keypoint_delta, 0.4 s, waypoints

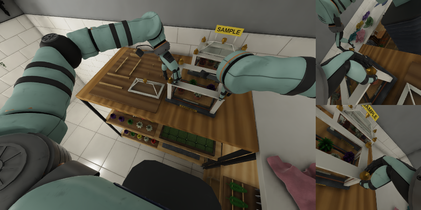R 234 344 264, 0 100 0, 75 -1 66, 26, tips 12 20 104, 18 59 105, 3 58 105. L 34 344 363, 0 100 0, -76 0 65, 26, tips 13 -20 104, 20 -59 105, 5 -59 105. Base. Head 20 47. Camera 494, -5 83 55, 100 6 0

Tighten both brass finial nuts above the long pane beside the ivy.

R497501502516500493486500506t500502500i500499500m500498500 L501501501496500486504500517t499498500i500501500m500501500 B500500500 E499500
